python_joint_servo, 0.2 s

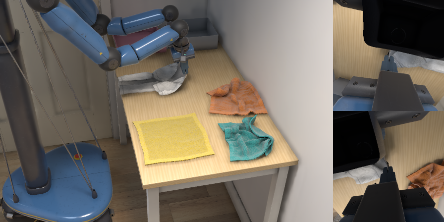R joints -16 29 78 4 -97 -74, 619 -48 84, 15 12 -98, 99 0 15, 2. L joints -16 28 80 5 -97 -74, 613 49 84, 15 -12 -98, -99 0 -15, 3. Torso joints 659. Base. Camera 200 -1659 1093, 16 79 -60, 98 -21 0
right.servo_j([-0.271, 0.511, 1.361, 0.076, -1.690, -1.296])
right.gripper.move(0.002)
left.servo_j([-0.272, 0.493, 1.388, 0.079, -1.700, -1.292])
left.gripper.move(0.003)
torso.move(0.659)
base.move(0.000, 0.000, 0.000)

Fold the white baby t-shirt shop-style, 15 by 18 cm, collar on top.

right.servo_j([-0.259, 0.578, 1.187, 0.086, -1.619, -1.311])
right.gripper.move(0.005)
left.servo_j([-0.260, 0.559, 1.216, 0.091, -1.629, -1.307])
left.gripper.move(0.005)
